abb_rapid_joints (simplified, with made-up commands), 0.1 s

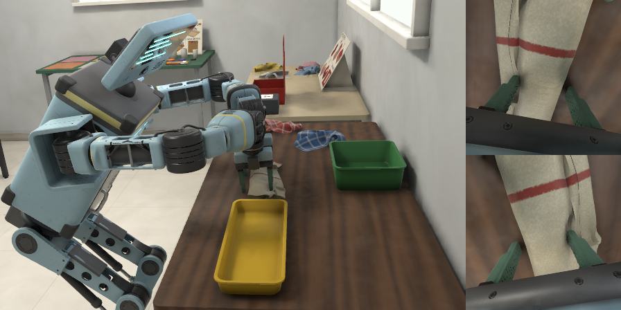R joints 132 21 -96 91 93 -84 -23, 553 -63 15, 7 0 -100, 100 5 7, 73. L joints 131 21 -95 93 92 -86 -16, 548 66 15, 7 0 -100, -100 -4 -7, 73. Torso joints 271. Base. Camera 674 -1431 645, -13 93 -35, 99 11 -6
T_ROB_R: MoveAbsJ [132.2,20.6,-96.4,91.1,92.8,-84.3,-23.0], v10, fine, tool0;
T_ROB_R: g_MoveTo 72.5;
T_ROB_L: MoveAbsJ [131.2,21.5,-95.0,92.7,91.8,-85.6,-16.5], v10, fine, tool0;
T_ROB_L: g_MoveTo 72.6;
Set_torso [270.6];
Set_base [0.0,0.0,0.0];

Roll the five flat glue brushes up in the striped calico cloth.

T_ROB_R: MoveAbsJ [132.0,20.8,-96.5,91.3,92.6,-84.0,-22.9], v20, fine, tool0;
T_ROB_R: g_MoveTo 72.7;
T_ROB_L: MoveAbsJ [131.1,21.6,-95.2,92.9,91.3,-85.3,-16.3], v20, fine, tool0;
T_ROB_L: g_MoveTo 72.7;
Set_base [-0.1,0.0,0.0];
